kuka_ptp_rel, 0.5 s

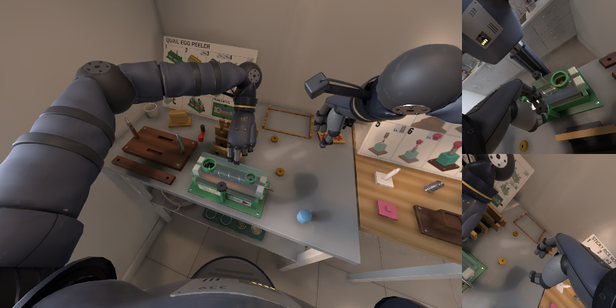R joints 113 55 -93 135 74 -89 83, 437 -180 241, -1 -1 -100, 100 -8 0, 36, tips 15 21 124, 24 73 125, 7 72 125, -10 40 66, -21 39 59. L joints 94 12 -101 76 129 -100 -120, 449 30 116, -1 -1 -100, 100 -5 -1, 18, tips 16 -30 124, 23 -63 125, 5 -63 125, -10 -43 56, -22 -41 51. Torso joints 687. Base. Head 6 52. Camera 125 9 541, 61 7 -79, 11 -99 0

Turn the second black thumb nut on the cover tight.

R: PTP_REL {A1 -0.09, A2 0.05, A3 -0.07, A4 0.06, A5 -0.14, A6 0.06, A7 0.04}
R: GRIP(36.5)
L: PTP_REL {A1 0.49, A2 -2.88, A3 -0.80, A4 -0.68, A5 -3.22, A6 -4.29, A7 -9.70}
L: GRIP(3.8)
L: SET_thumb({thumb_x -1.5, thumb_y 0.8, thumb_z 0.6})
